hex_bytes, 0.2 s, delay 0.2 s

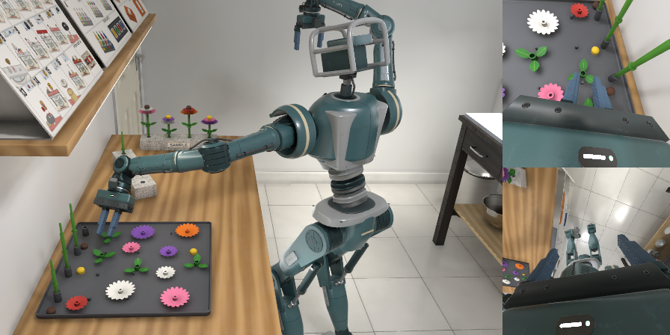R 249 415 1956, 0 100 0, 83 0 56, 110. L -403 824 1185, -19 70 -69, -96 0 26, 24. Base. Camera 899, 2 45 89, 100 -4 0

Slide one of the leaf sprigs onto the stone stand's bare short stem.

8008008008008008000008017F1870800800800C7F800800800
